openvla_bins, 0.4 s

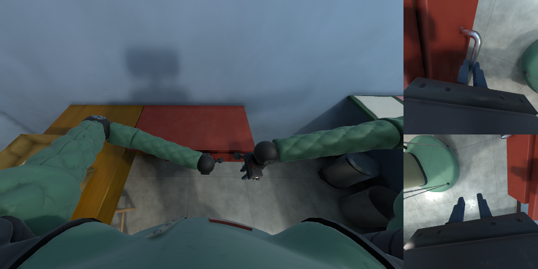R 207 195 663, -16 61 78, 1 -78 62, 29. L 19 179 830, 1 20 98, -1 98 -20, 12. Base. Head 0 52. Camera 1434, 0 -62 -79

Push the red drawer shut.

128 128 128 128 128 128 68 128 123 132 129 127 127 0 128 128 128 128 128
